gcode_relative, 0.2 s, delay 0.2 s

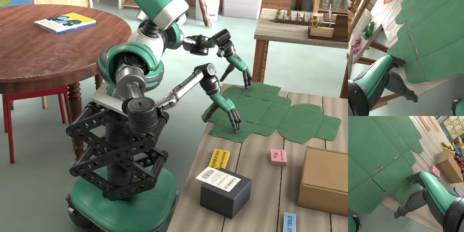R 453 -203 825, -14 -9 -99, 99 -2 -13, 96, tips 15 -12 123, 21 106 124, 4 108 125, -13 107 122, -28 104 102. L 461 183 830, -14 10 -99, -99 1 14, 96, tips 15 12 123, 21 -106 124, 4 -106 126, -12 -107 122, -28 -104 102. Base. Camera 608 -1784 1710, -18 86 -48, 97 23 3

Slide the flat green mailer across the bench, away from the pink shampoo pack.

T1 G91 G1 X-0.5 Y0.0 Z0.0 A-0.1 B-0.1 C0.3 S96.0
T2 G91 G1 X-0.8 Y0.5 Z0.1
